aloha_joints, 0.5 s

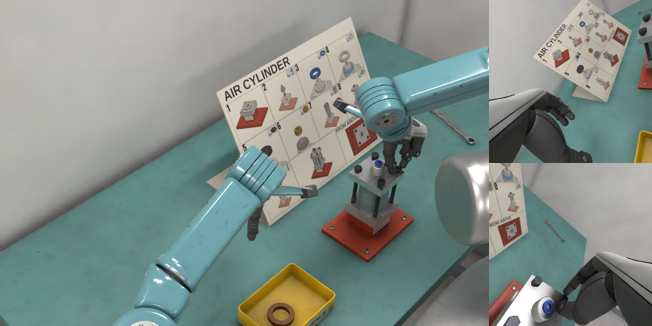R joints 152 11 -119 96 117 -106 152, 494 -135 170, 0 0 -100, 8 -100 0, 6, tips 16 31 124, 16 60 126, 7 45 63. L joints 117 54 -73 120 80 -85 50, 526 190 172, 0 0 -100, -96 28 0, 57, tips 15 -10 124, 21 -83 126, 4 -83 125. Torso joints 149. Base. Camera -159 616 1005, 64 -40 -66, -52 -85 0
[2.039, 0.946, -1.266, 2.101, 1.391, -1.491, 0.873, 0.60, 0.015, -0.010, 0.124, 0.021, -0.083, 0.126, 0.004, -0.083, 0.125, 2.647, 0.194, -2.072, 1.679, 2.048, -1.844, 2.654, 0.06, 0.016, 0.031, 0.124, 0.016, 0.060, 0.126, 0.007, 0.045, 0.063, 0.149, 0.000, 0.000, 0.000]

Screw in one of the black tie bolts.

[2.039, 0.946, -1.267, 2.100, 1.390, -1.491, 0.873, 0.61, 0.015, -0.010, 0.124, 0.021, -0.083, 0.126, 0.004, -0.083, 0.125, 2.631, 0.594, -1.890, 2.149, 1.539, -1.477, 1.766, 0.10, 0.015, 0.030, 0.124, 0.016, 0.063, 0.125, 0.007, 0.044, 0.069, 0.149, 0.000, 0.000, 0.000]
